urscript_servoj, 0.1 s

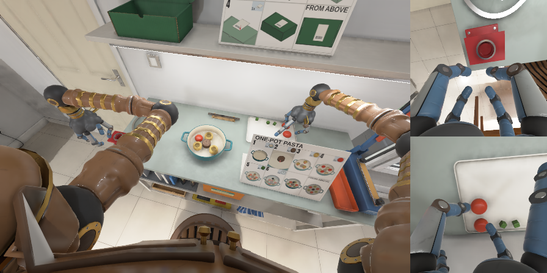R joints 50 82 -104 68 87 -73 -16, 789 -461 82, 0 0 -100, 81 58 0, 59, tips 0 -39 179, 146 0 158, 0 39 179, -146 0 157. L joints -6 67 86 108 -69 -101 21, 475 648 171, 0 0 -100, 50 -87 0, 54, tips 0 37 179, 36 0 179, 0 -36 179, -36 0 179. Torso joints 444. Base. Camera 111 10 818, 58 9 -81, 15 -99 0
servoj([0.8688, 1.4269, -1.8229, 1.1820, 1.5251, -1.2803, -0.2857]) # right
rq_move(178) # right
set_thumb([0.000, -0.039, 0.179]) # right
set_index([0.146, 0.000, 0.158]) # right
set_middle([0.000, 0.039, 0.179]) # right
set_ring([-0.146, 0.000, 0.157]) # right
servoj([-0.1046, 1.1775, 1.4936, 1.8850, -1.2120, -1.7583, 0.3637]) # left
rq_move(185) # left
set_thumb([0.000, 0.037, 0.179]) # left
set_index([0.036, 0.000, 0.179]) # left
set_middle([0.000, -0.036, 0.179]) # left
set_ring([-0.036, 0.000, 0.179]) # left
set_torso([0.444])
set_base([0.000, 0.000, 0.0000])

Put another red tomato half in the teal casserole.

servoj([0.8571, 1.3974, -1.8263, 1.1513, 1.5073, -1.2651, -0.2976]) # right
rq_move(174) # right
set_thumb([0.000, -0.041, 0.179]) # right
set_index([0.145, 0.000, 0.158]) # right
set_middle([0.000, 0.041, 0.179]) # right
servoj([-0.1048, 1.1776, 1.4935, 1.8844, -1.2122, -1.7581, 0.3645]) # left
rq_move(184) # left
set_thumb([0.000, 0.037, 0.178]) # left
set_index([0.037, 0.000, 0.178]) # left
set_middle([0.000, -0.037, 0.178]) # left
set_ring([-0.037, 0.000, 0.178]) # left
set_base([0.000, 0.000, 0.0003])
